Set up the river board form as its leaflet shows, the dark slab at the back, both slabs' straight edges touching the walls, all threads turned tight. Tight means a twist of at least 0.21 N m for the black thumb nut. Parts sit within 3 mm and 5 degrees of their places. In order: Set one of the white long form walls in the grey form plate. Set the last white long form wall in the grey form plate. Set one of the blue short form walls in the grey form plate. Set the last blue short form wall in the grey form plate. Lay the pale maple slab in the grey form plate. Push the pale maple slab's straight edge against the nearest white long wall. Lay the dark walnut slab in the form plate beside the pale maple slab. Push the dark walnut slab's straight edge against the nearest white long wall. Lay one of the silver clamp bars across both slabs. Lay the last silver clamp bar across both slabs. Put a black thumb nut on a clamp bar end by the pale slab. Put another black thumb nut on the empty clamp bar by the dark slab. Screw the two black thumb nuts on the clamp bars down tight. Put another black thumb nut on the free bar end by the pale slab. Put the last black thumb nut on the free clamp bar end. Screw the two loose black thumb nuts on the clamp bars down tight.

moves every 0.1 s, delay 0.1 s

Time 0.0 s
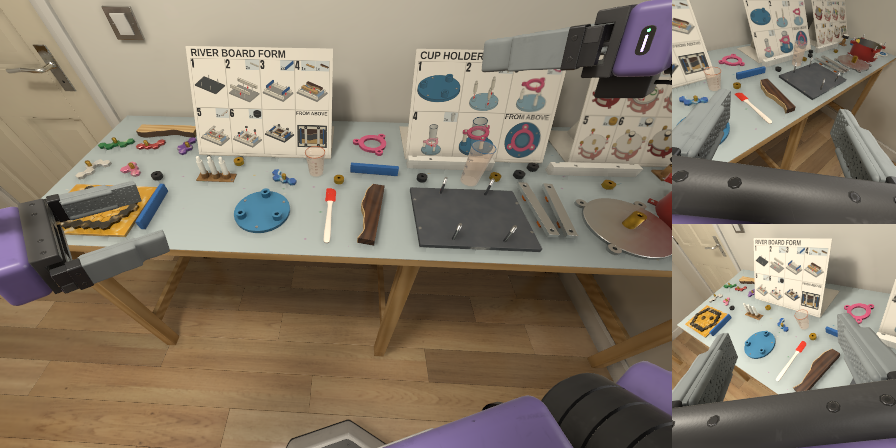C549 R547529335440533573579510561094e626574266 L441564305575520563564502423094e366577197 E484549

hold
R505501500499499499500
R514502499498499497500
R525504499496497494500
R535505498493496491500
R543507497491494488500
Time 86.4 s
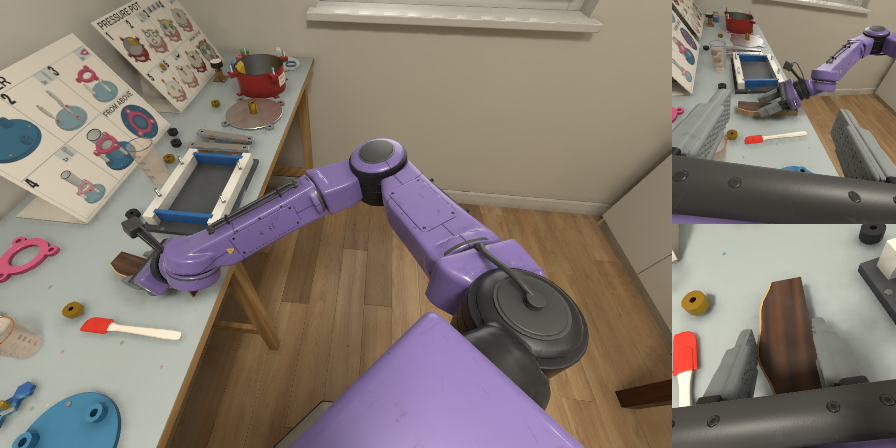C552 R397629319420555525530500595051e516581338 L375563244542520589590502457094e400590138 E460552

R500470500
R500477500
hold
hold
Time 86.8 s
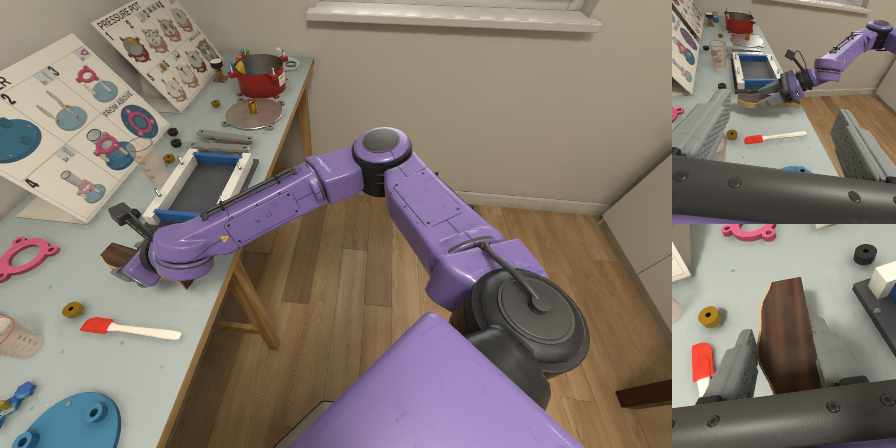C551 R397620319420555525530500595051e517576338 L375563244542520589590502457094e400590138 E460552

hold
hold
hold
E507500
E526500
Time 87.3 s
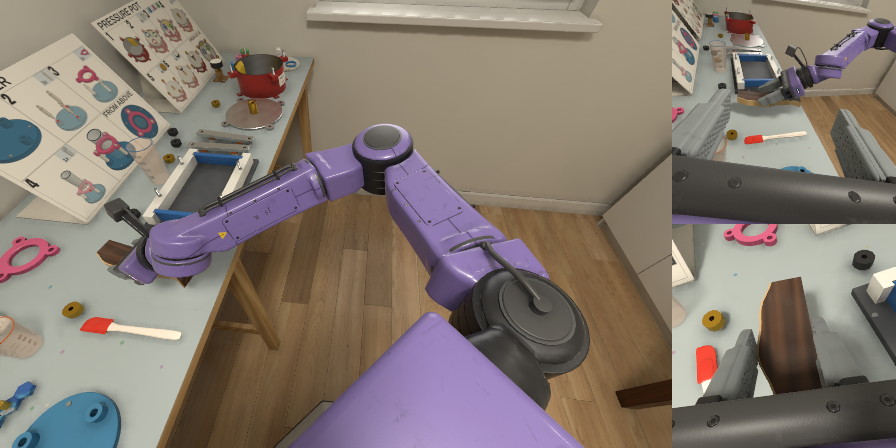C551 R397619319420555525530500595051e517575338 L375563244542520589590502457094e400590138 E460552

E556500
E590500
E622500
E645500
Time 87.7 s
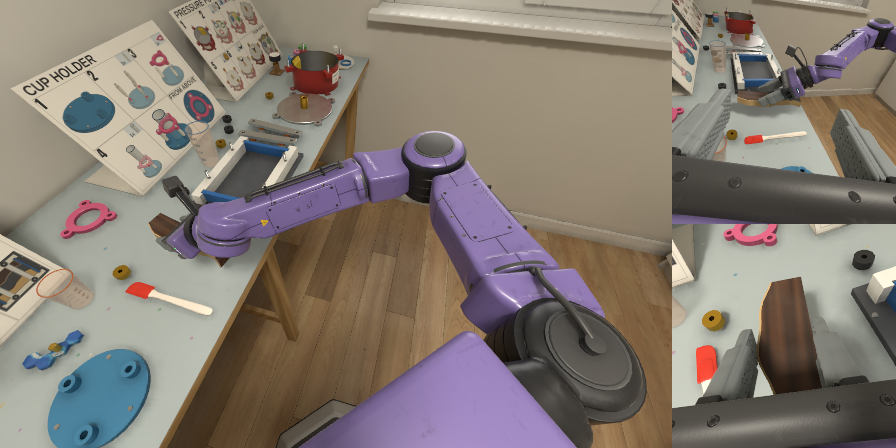C552 R414619334426555538546500589051e535575333 L380563264556520580582502442094e387590155 E470552

E658500
E660500
E650500
E630500
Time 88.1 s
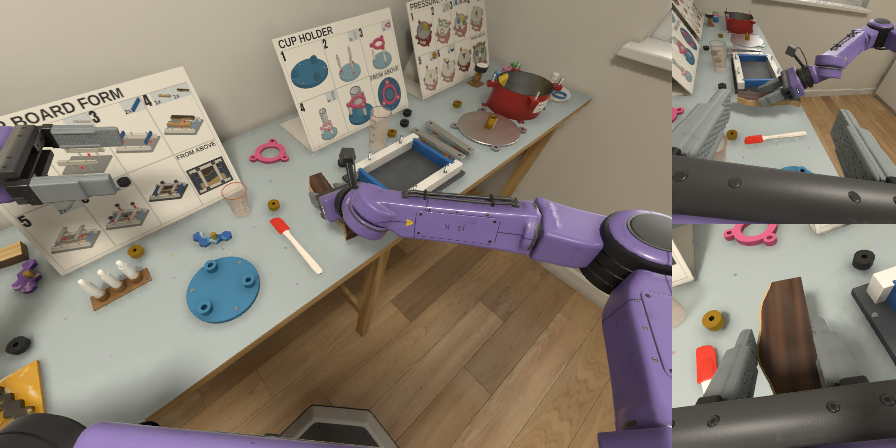C552 R502619363467555577592500540051e595575285 L431563330594520526526502403094e367590242 E509552

E600500
E564500
hold
hold
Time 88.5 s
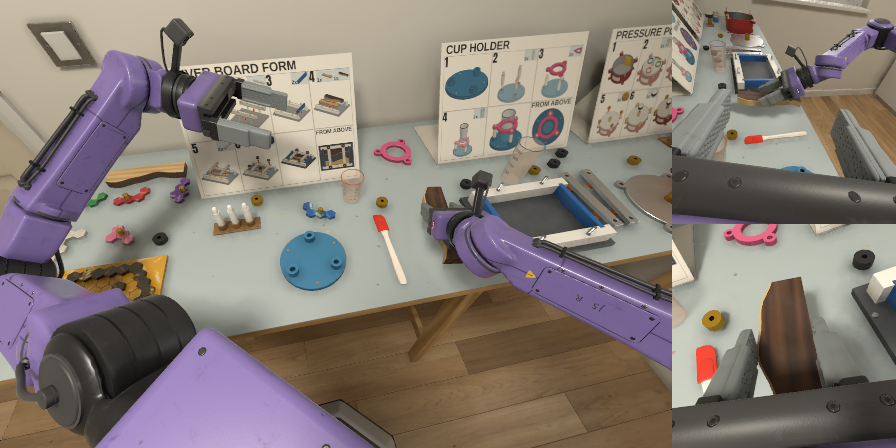C552 R556619350500555583600500500051e610575241 L478563348597520486485502401094e384590293 E533552

hold
hold
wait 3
L498499505501498500500
L490498521503493500500e499495500
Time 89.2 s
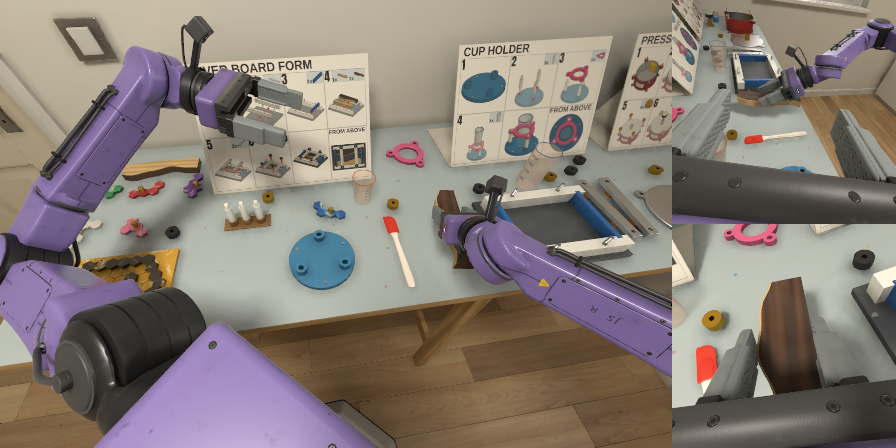C552 R559619348503555583600500497051e610575238 L481563349597520483483502402094e386590296 E534552

L477495546507485500500e498488501
L461491573511477501500e496479501
L444486595516470502500e496474502
L430482605519466503500e497471504
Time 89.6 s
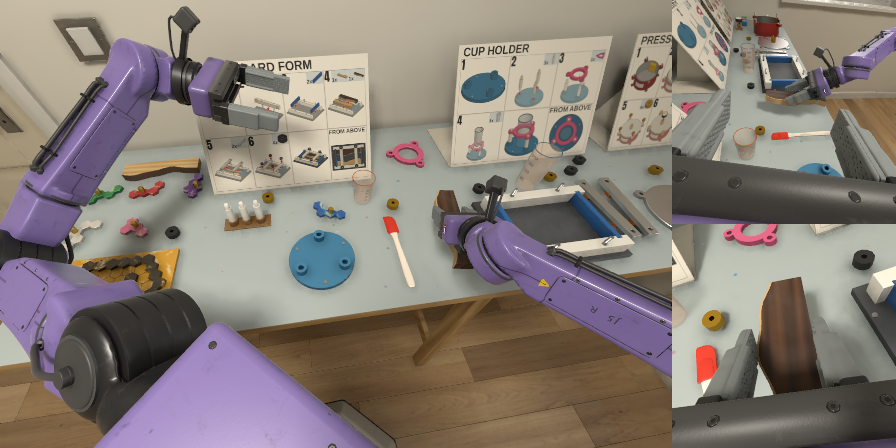C551 R559619348503555583600500497051e610575238 L474562362598521499497509400094e385588296 E534552

L423479604521465505500e499472506
L425478592520467505500e500476506
L436481572517473505500e501481506
L455486548512481504500e501487504
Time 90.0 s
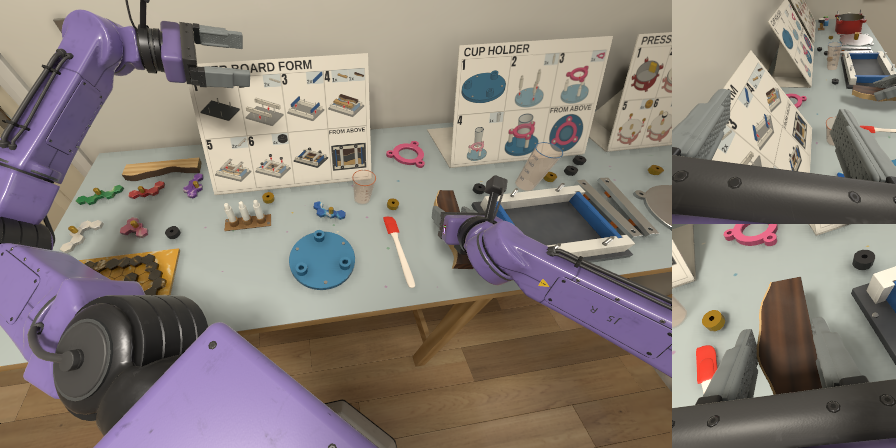C552 R559619348503555583600500497051e610575238 L453556392591521535528528408094e385579298 E534552

L474492527
L488496512
hold
hold
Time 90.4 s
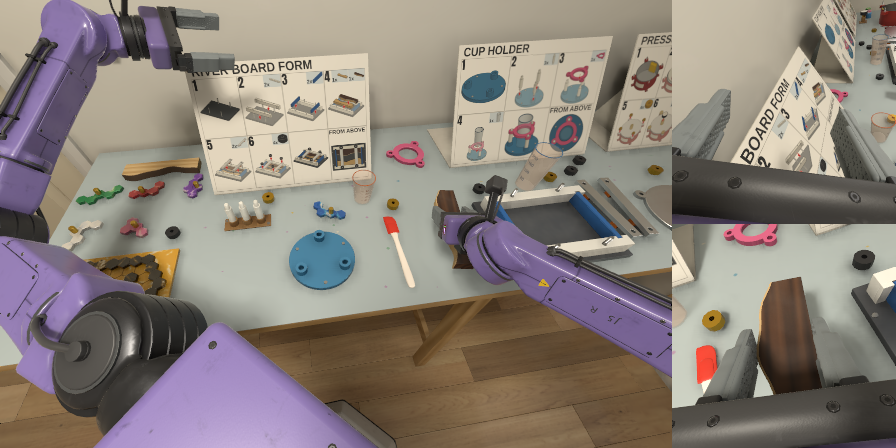C552 R559619348503555583600500497051e610575238 L444554401586521547538536415094e385576299 E534552

hold
hold
L497500501500499499500
L487503505500496496500
L469507511501490491500
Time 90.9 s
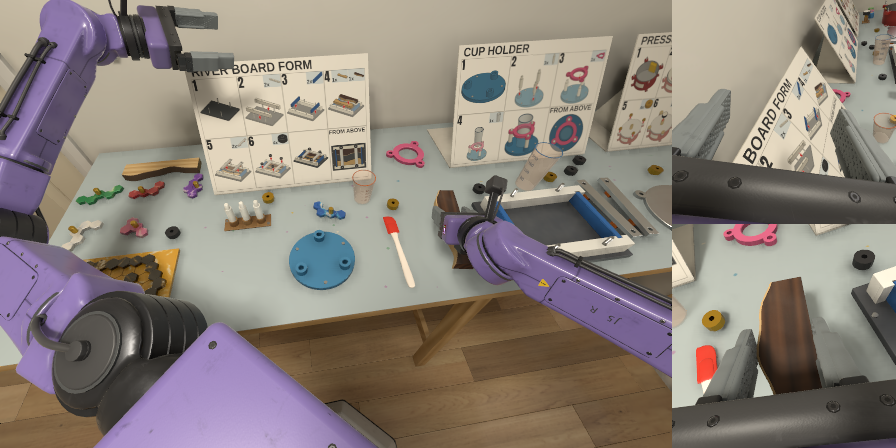C552 R559619348503555583600500497051e610575238 L444554401585520548539536415094e385576299 E534552

L442514519503482486500e489508475
L409523524505472482500e485509464
L373534525505461480500e484512453
L336548518505449481500e484512443
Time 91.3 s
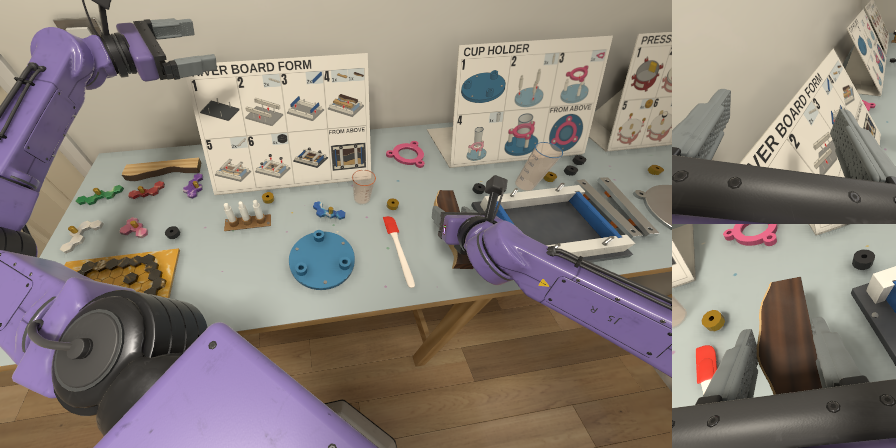C552 R559619348503555583600500497051e610575238 L432557406580510560554533422094e382578293 E534552

L306562500502439485500e486510436
L284577473498432491500e489506431
L276585442492429496500e493500430
L285588412487431499500e497499434
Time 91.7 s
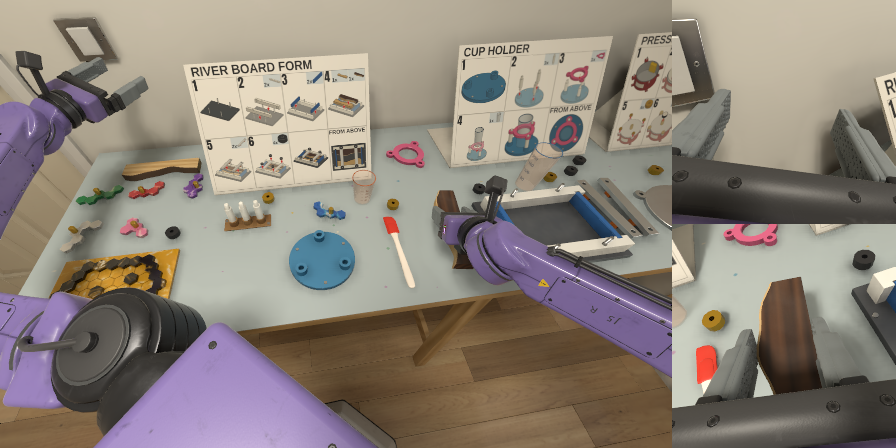C552 R559619348503555583600500497051e610575238 L381572409537496593591522464094e378582276 E534552

L310583393483436501500e501496439
L345571388481446502500
L387555402483458501500
L428536429487472501500
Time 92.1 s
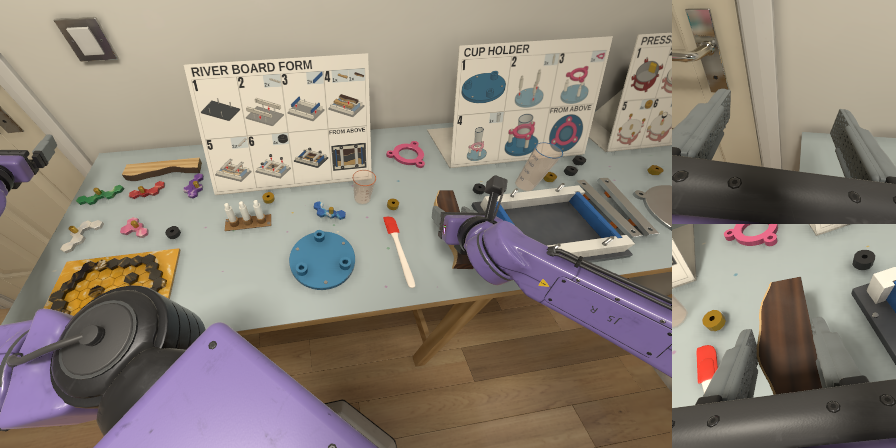C551 R559619348503555583600500497051e610575238 L317599379467511594593522530094e378581258 E534552

L462519459
hold
hold
hold
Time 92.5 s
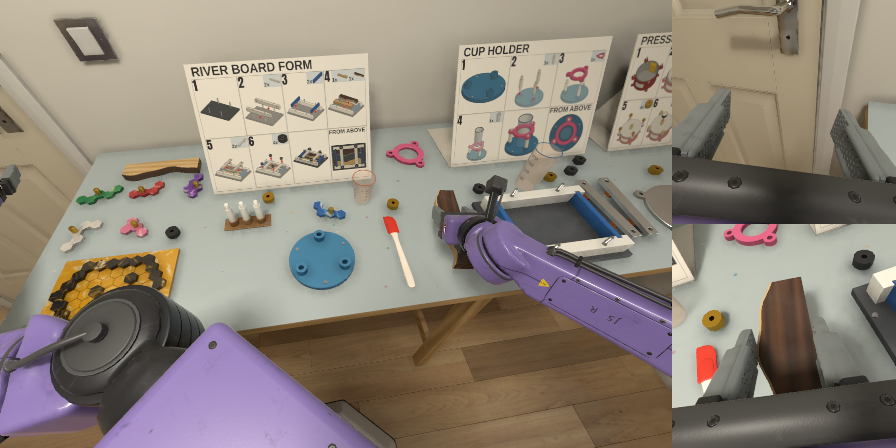C552 R559619348503555583600500497051e610575238 L303606366451519585586526544094e378580252 E534552

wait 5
L501499500
hold
hold
hold
L512502509499494498475
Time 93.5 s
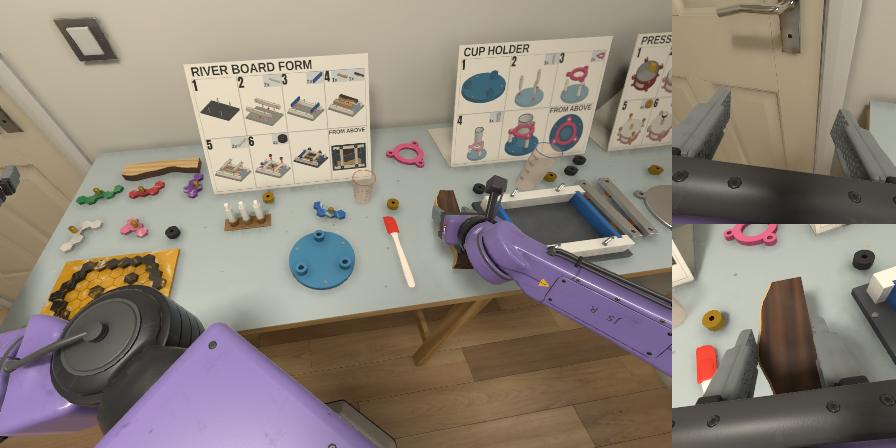C552 R559619348503555583600500497051e610575238 L303606365450519585586526545094e378579252 E534552

L523504517498488496500
L533506524496482493500
L537507525496478492500e497503519
L536507523495476491500e496497526
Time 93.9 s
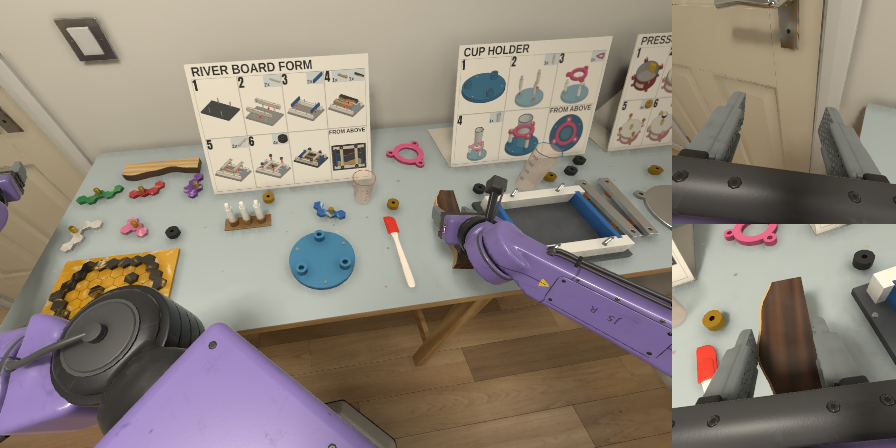C551 R559619348503555583600500497051e610575238 L309607370442523578581523554069e378580252 E534552

L535507521496475490500e496495533
L533506519496475490500e497492538
L531506518497474489500e498490545
L530506517498474489500e500488549
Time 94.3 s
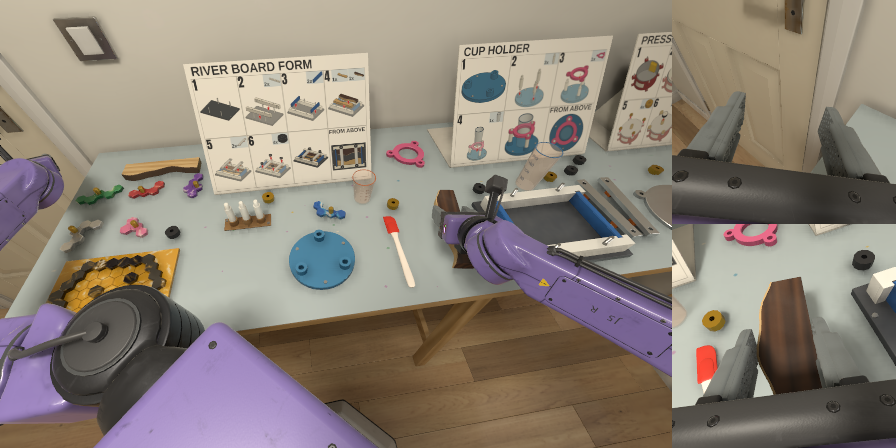C552 R559619348503555583600500497051e610575238 L319609376427532560568519571069e377579261 E534552

L530506517498474489500e503490550
L530506516499474489500e505490553
L530506516500474489500
R500500499 L530506516500474489500
